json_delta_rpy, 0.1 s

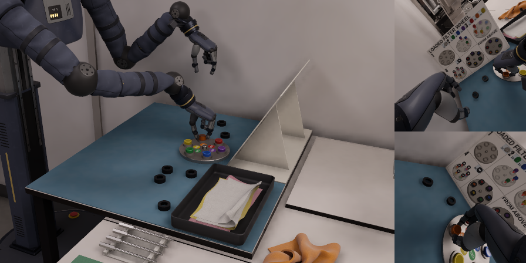R 545 158 33, 0 0 -100, 86 51 0, 11, tips 16 27 124, 16 62 126, 7 45 63, -10 43 56, -22 41 51. L 475 326 209, 0 0 -100, -100 -1 0, 27, tips 15 -18 125, 15 -76 126, 6 -43 74, -10 -40 66, -22 -39 59. Base. Camera 1059 -1116 670, -35 84 -41, 92 40 2

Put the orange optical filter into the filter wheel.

{"right": {"grip": 0.11, "thumb": {"thumb_x": 0.0, "thumb_y": -3.1, "thumb_z": 0.5}, "index": {"index_x": -0.1, "index_y": 3.5, "index_z": 0.5}}}
